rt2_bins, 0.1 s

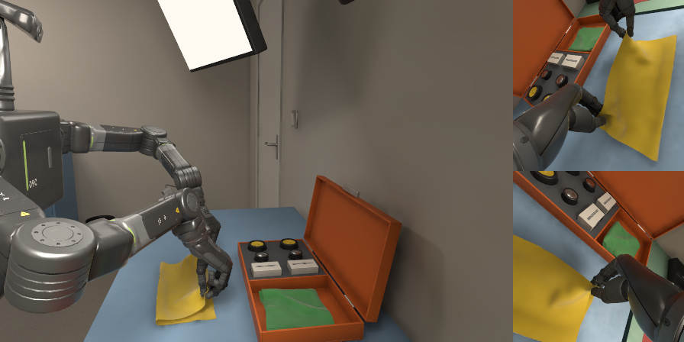R 470 -122 837, -22 -1 -97, 97 8 -22, 0, tips 14 38 126, 24 50 126, 7 49 126, -10 41 63, -21 40 57. L 443 108 832, -22 1 -98, -77 61 17, 0, tips 14 -37 126, 25 -50 125, 6 -49 127, -10 -41 62, -21 -40 56. Base. Camera 478 -867 1267, 14 97 -19, 99 -14 0

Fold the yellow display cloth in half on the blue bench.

0 130 126 123 128 128 128 255 128 128 128 128 128 128 128 128 128 128 128 128 128 128 128 130 126 123 128 128 128 255 128 128 128 128 128 128 128 128 128 128 128 128 128 128 128 128 128 128
